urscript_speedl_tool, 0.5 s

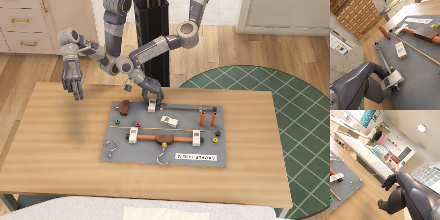R -345 1062 989, 7 92 -37, 16 -38 -91, 34, tips 15 22 124, 23 71 126, 6 71 126, -10 40 66, -22 39 59. L -57 1239 1110, 2 100 -1, -100 2 9, 24, tips 15 -27 124, 24 -66 125, 7 -66 125, -10 -42 56, -22 -41 51. Base. Camera 1266, 0 76 65, 100 0 0

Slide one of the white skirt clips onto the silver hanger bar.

speedl(in_tool([0.000, 0.000, 0.000, 0.00, 0.00, 0.00]), a=5) # right
rq_move(166) # right
set_thumb([0.000, 0.000, 0.000]) # right
set_index([0.000, 0.000, 0.000]) # right
set_middle([0.000, 0.000, 0.000]) # right
set_ring([0.000, 0.000, 0.000]) # right
set_little([0.000, 0.000, 0.000]) # right
speedl(in_tool([-0.001, -0.019, -0.082, -0.30, -0.05, 0.00]), a=5) # left
rq_move(231) # left
set_thumb([0.000, 0.000, 0.000]) # left
set_index([0.000, 0.000, 0.000]) # left
set_middle([0.000, 0.000, 0.000]) # left
set_ring([0.000, 0.000, 0.000]) # left
set_little([0.000, 0.000, 0.000]) # left
set_base([0.000, 0.000, 0.000])
